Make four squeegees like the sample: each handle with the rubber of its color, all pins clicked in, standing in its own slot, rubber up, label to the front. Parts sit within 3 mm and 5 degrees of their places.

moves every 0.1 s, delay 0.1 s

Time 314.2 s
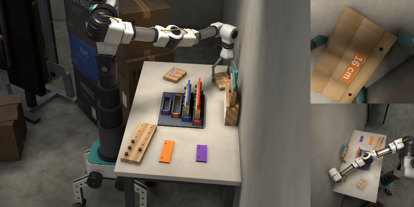C535 R598840801501600500598500520130t500426700i564537700m440531701e517754759

R498475498m490523495
R496470499500498500500m489523494
R493471499m488523494
R491476499499499500500m487521494
R490482499499499500500
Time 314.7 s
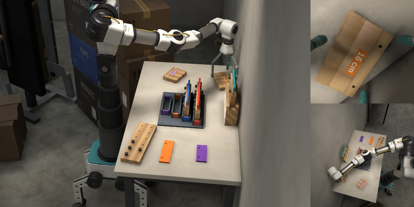C535 R596831801500600501598500519135t500426700i564537700m438542699e520756749

R489488499499500500500m489514495
R491493499m493510496
Rm497507498
R496497500m499498500
Rm501494501
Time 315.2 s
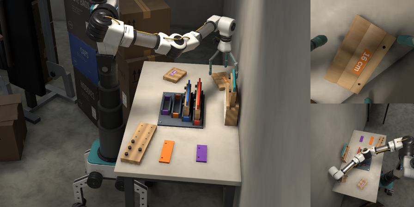C535 R594829801500600500598500519144t500426700i564537700m430554696e520758745

Rm503489502
Rm506488503
R499499501m506490503
R502502500m504493502
R506507500
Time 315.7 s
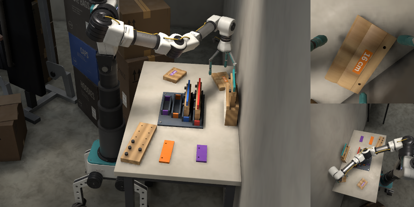C535 R594829801500600500598500519136t500426700i564537700m435539699e520758745

R509514500
R510521500
R508524500
R504524500
R502518499
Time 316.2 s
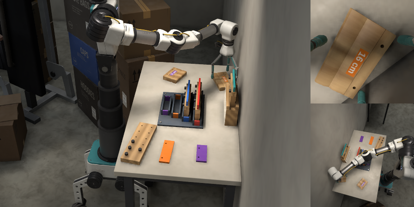C535 R597836801500600500598500519133t500426700i564537700m437534700e519755752

R500513499m500503500
Rm499504499
R499503499m499506499
Rm498507499
Rm497508499
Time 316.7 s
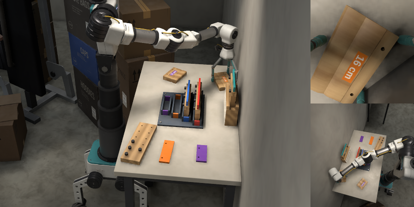C535 R598840801500600499598500519132t500426700i564537700m438532700e517755757

Rm497509499
Rm497510499
Rt500505500i495497500m505502499
Rt500510500i490494500m510498499
Rt500511500i490494500m510497500
Rt500499500i490494500m511496500
Ri490494500m511494500
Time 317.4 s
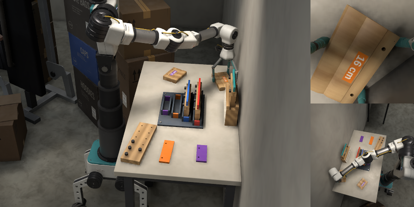C535 R598841801501600499598500519117t500433700i556532699m445531699e517755757

Ri490493500m510494500
Rt500501500i500499500m500499500
Rt500508500i496497500m504497500
Rt500514500i490493499m511493499
Rt500516501i485490499m516490499
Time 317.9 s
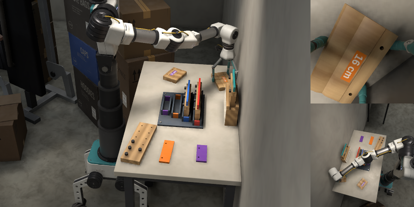C535 R598840801500600500598500519105t500431699i546529699m455528699e517755757

R498497500
R498495500t500518500i486489499m513488498
R497489500i488489499
R497481499m509490498
R497474499
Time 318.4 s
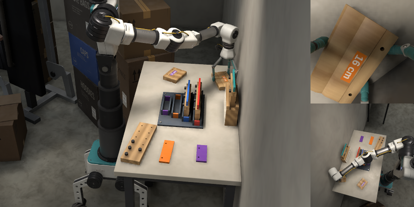C535 R598839801500600500598500519095t500431699i538528699m463527699e518755757

R498468499
R498468500
R498473500e505489494
R497481500e505490496
hold
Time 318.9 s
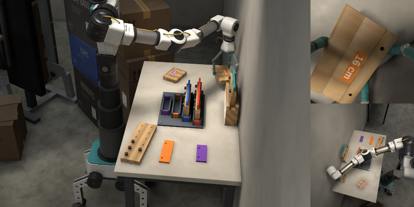C535 R598827801501600500598500519095t500431699i538528699m464527699e520753750

R498494500
hold
hold
hold
hold
R498493500e497498507
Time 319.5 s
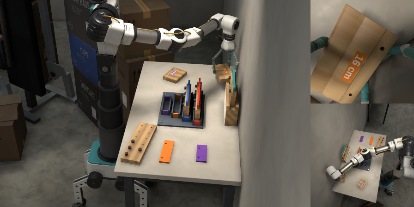C535 R598826801500600500598500519094t500431699i538528699m464527699e521752750

R498486500e494493512
R498476500e492487516
R498469500e492481517
R497469500e493478516
R497470500e494475515
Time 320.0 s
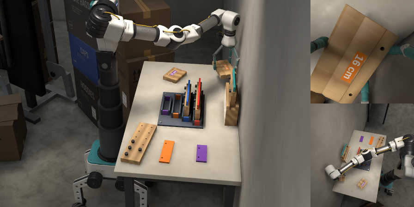C535 R598819801500600500598500519094t500431699i538528699m464527699e519750753

R498472500e494473514
R498472501e495472514
R498474500e495473513
R498480500e496473512
R497488500e497481508
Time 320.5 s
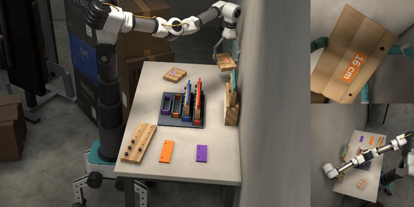C535 R598807801500600500598500519094t500431699i538528699m464527699e516739758

hold
hold
hold
hold
B498500500
B488500500
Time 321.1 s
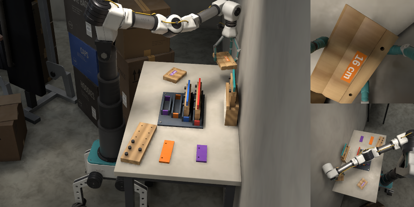C535 R598807801500600500598500519094t500431699i538528699m464527699e516737759

B473499500
B459499500
B450499500
B446499500
B448499500
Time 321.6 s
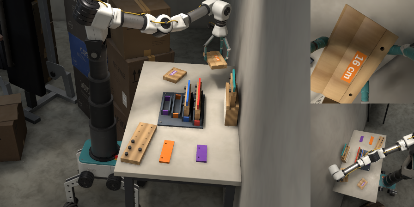C535 R579806803500600500598500519094t500431699i538528699m464527699e493737761

B456499500
B468499500
B484499500
hold
hold
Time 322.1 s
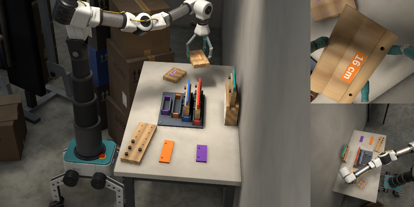C535 R561806805501600500598499519094t500431699i538528699m464527699e479737763

hold
hold
hold
hold
R496497496500496500500
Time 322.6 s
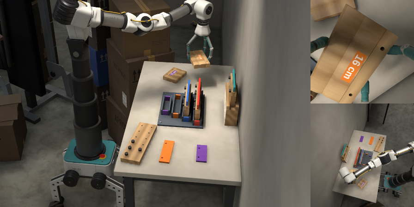C535 R562806805500600500598500519094t500431699i538528699m464527699e479737763

R492495492500491500500e504510478
R486493484500481500500e507517457
R481492476500472500500e509517441
R474491467500462501500e506519433
R469490462500456501500e502518433
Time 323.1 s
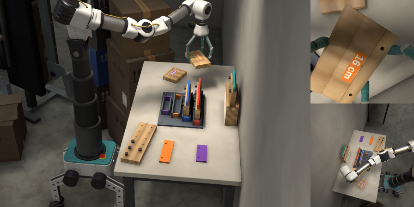C535 R559805801501600500593499536094t500431699i537528699m464527699e481742751

R467490459500452501500e498517436
R467490459499451501500e498506434
R467492459499450501500e500493429
R468494459499450501500e500484429
R467497459499450502500e495485434
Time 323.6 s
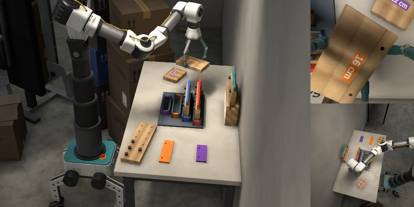C535 R547802785502600500552499585094t500431699i537528699m464527699e480748722

R467498459499451502500
R468498460500451502500
R468498460500451501500
R468498460500451501500
R468498459499451501500
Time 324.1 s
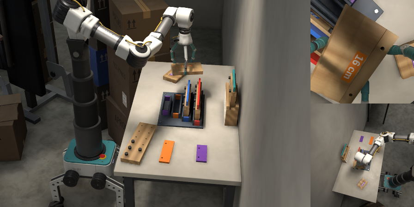C535 R533801766501600500478500598094t500431699i537528699m464527699e474744693

R467498459499451501500
R467498458499450501500
R464498454500450500500
R461499450500451500500
R459502449500454500500
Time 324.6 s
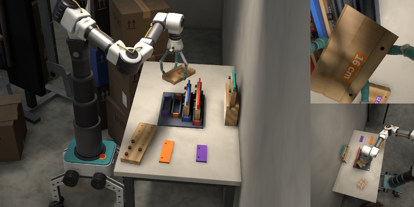C535 R521801750500600500425500566094t500431699i537528699m464527699e466741677

R461507451499458501500
R468516460499467501500
R477526471499476501500
R486536484499486501500
R493544493
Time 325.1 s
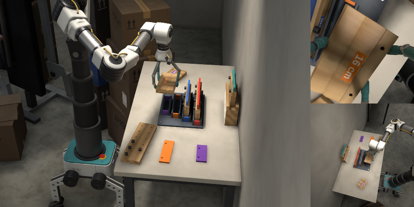C535 R506806731500600500401500517094t500431699i537528699m464527699e451738659

R497546499
R498545501e490522504
R499537501500500500500
R499530501
R499519501
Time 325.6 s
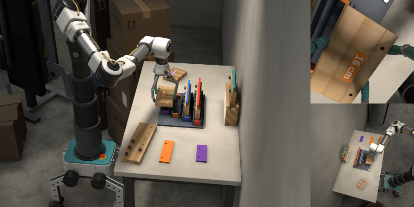C535 R505825729499600499401499511094t500431699i537528699m464527699e447746660

R499511502
hold
R499500501500500499500
hold
hold
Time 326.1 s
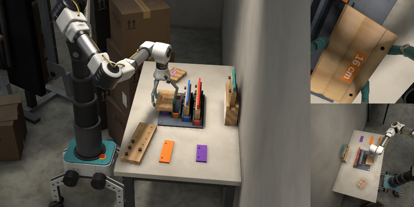C535 R505830729499600500401499511094t500432699i537528699m464528699e446748661

hold
Rt500516501i495491499m505491500
Rt500506501i509499501m491499502
R499497501t500495501i524508501m475509502
Rt500491500i529511500m470511500
R499496501t500491500i526510498m473511498
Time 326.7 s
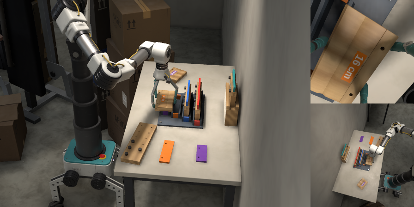C535 R505830729499600500401499511116t500429700i553532701m448532701e446748661

R499494501t500495500i510505499m489505499
R499488501t500499500i502501499m498501499
R499483501t500501500i498499500m502499500
R499479501
R499478501
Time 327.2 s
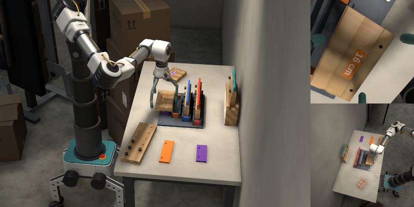C535 R505826729499600500401499511143t500423699i568539699m433539699e446747660

R499484501
hold
hold
hold
hold
hold
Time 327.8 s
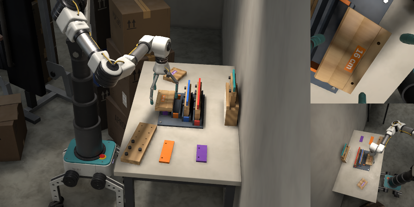C535 R505821729499600500401499511143t500423699i568539699m433539699e447745659

hold
hold
R500499502
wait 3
R496498502500500496500t500503500i497498500m503498500
R493499503499500491500t500509500i492495500m508496500
R487500503498500482500t500512500i489494500m511494500
R481501505497500474500t500512500i488494500m511494500
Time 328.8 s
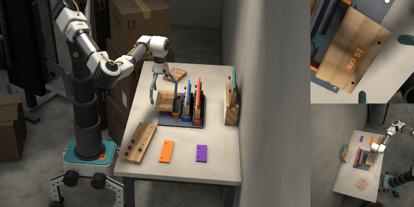C535 R504821729508600498401508511126t500431699i560534699m440535699e444745658

R476502506497500467500t500512500i488494500m511494500
R474502508497500463500t500512500i489493500m511493500
R475503508497500462500t500512500i489493500m511493500
R476504509496500461500t500512500i489493500m511494500
R477507509496500461500t500512500i489494500m511494500
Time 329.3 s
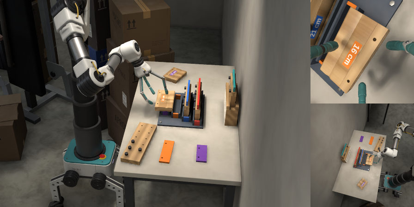C535 R498822731554584493416554510086t500451699i542524699m457525699e425755653

R478513508496500458500t500512500i489494500m510494500
R479520508496499456500t500505500i494497500
R482526508495499455500i500500501m501499500
R487530508495498455500t500503500i498499500m503499500e483536527
R496528507495498460500t500514498i484490497m516491497e496533531
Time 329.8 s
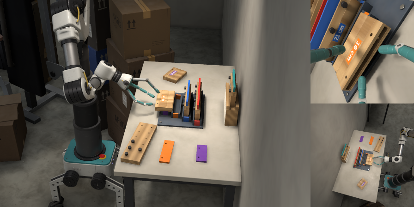C535 R495827732589545488456589506066t500460699i534520700m466519699e412766658

R506523506496498466500t500501500i499499500m501499500
R515515503498498476500t500498501i502501501m498501501
R520509501499499485500t500494501
R518503499499499492500
R514501499
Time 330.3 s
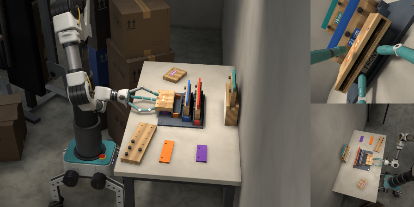C535 R499832733599507488493600501060t500463700i531518700m469518700e413777669

R508499500
hold
R501499501
hold
hold
hold
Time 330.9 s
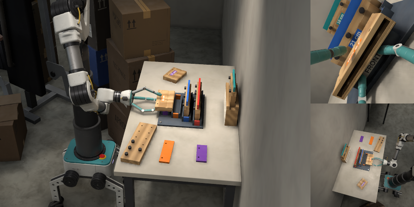C535 R502832733599505489495600501060t500463699i531518700m469518700e414778670

Rt500505500i495497500m505497500
Rt500511500i490495500m510494500
Rt500512500i489494500m511494500
Rt500512500i489494500m511494500
Ri495497500m505497500
Rt500505499i493495498m507495498
